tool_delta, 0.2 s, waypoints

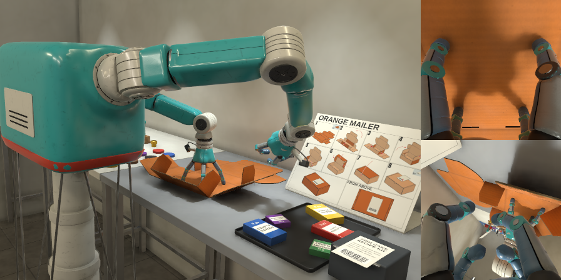R 203 302 1162, -23 65 73, -97 -19 -14, 42, tips 0 -36 123, 10 0 124, 0 19 91, -19 0 91. L -9 436 1289, 0 100 0, 0 0 100, 126, tips 0 73 123, 73 0 123, 0 -73 123, -73 0 123. Base. Camera 448, 1 21 98, 100 -4 0

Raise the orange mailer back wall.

R488490515497504483501t500500500i499500499m500500500r500500500 L502500510499500500491t500499500i495500502m500505503r503500502 B500500500
